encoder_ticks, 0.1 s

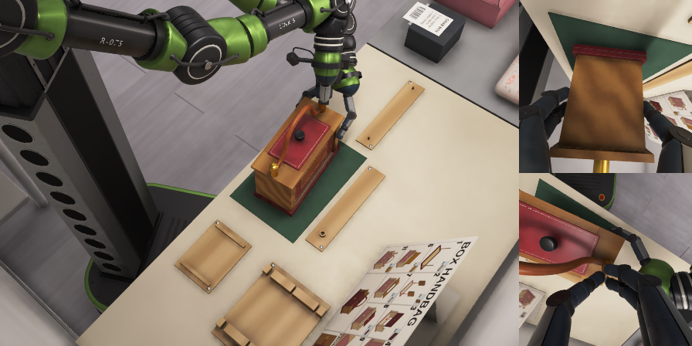R joints -52 38 42 -29 -107 -49, 458 178 984, 0 1 -100, -15 99 1, 0, tips 0 -9 145, 12 6 145, -12 7 146. L joints 23 15 41 69 -73 125, 456 182 871, -27 -76 -58, 94 -33 0, 95, tips 0 56 146, 12 -56 147, -12 -56 147. Torso joints 836. Base. Camera 551 -636 2039, -15 48 -86, 97 24 -4
1458,2482,2524,1717,828,1495,0,0,-9,145,12,6,145,-12,7,146,2307,2222,2511,2834,1223,3473,95,0,56,146,12,-56,147,-12,-56,147,836,0,0,2048

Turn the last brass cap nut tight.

1435,2384,2692,1603,980,1150,0,0,-9,145,12,6,145,-12,6,146,2306,2221,2513,2834,1223,3474,80,0,47,146,12,-48,147,-12,-49,148,835,0,0,2048
